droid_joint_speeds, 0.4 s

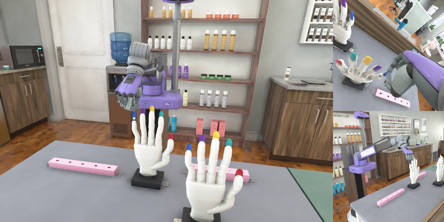R joints 1 106 191 -10 -74 19, 794 -32 1081, -5 4 -100, 94 -34 -6, 0, tips 17 40 103, 20 52 102, 7 32 71, -8 29 65, -17 31 56. Torso joints 600. Base. Camera 1468 64 1317, -95 3 -32, 2 100 3

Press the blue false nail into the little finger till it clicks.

[0.00, -0.06, -0.008, -0.01, 0.06, 0.02, 1.00, 0.000, 0.000, 0.000, 0.000, 0.000, 0.000, 0.000, 0.001, -0.002, 0.000, 0.000, 0.000, 0.000, 0.000, 0.000, 0.000, 0.000, 0.000, 0.000]
